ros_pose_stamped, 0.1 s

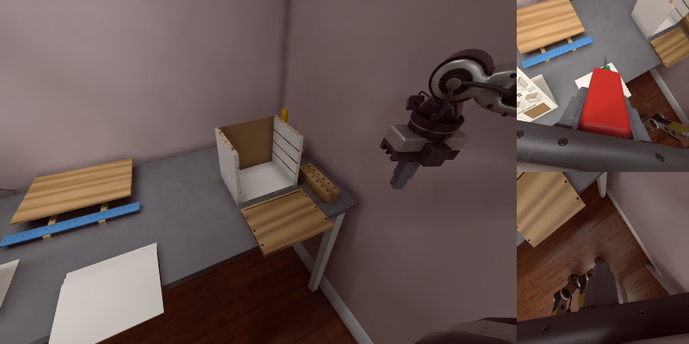R 303 -439 1057, 5 -2 -100, -38 -92 0, 0. L 446 292 1214, 43 -36 -82, -65 -76 0, 42. Base. Head -25 39. Camera 116 -37 1354, 71 -33 -62, -42 -91 0
right_pose: {position: {x: 0.3034, y: -0.4386, z: 1.0570}, orientation: {x: 0.981, y: -0.195, z: 0.025, w: 0.006}}
right_gripper: {position: 0.0000}
left_pose: {position: {x: 0.4464, y: 0.2922, z: 1.2136}, orientation: {x: 0.897, y: -0.329, z: 0.278, w: 0.101}}
left_gripper: {position: 0.0418}
base: {forward: 0.0000, left: 0.0000, turn_left: 0.000}
head: {pan: -0.436, tilt: 0.675}

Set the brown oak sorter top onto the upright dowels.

right_pose: {position: {x: 0.3060, y: -0.4377, z: 1.0570}, orientation: {x: 0.981, y: -0.194, z: 0.024, w: 0.007}}
left_pose: {position: {x: 0.4478, y: 0.2929, z: 1.2136}, orientation: {x: 0.896, y: -0.329, z: 0.279, w: 0.102}}
left_gripper: {position: 0.0317}
base: {forward: -0.0173, left: 0.0007, turn_left: -0.043}
head: {pan: -0.438, tilt: 0.675}
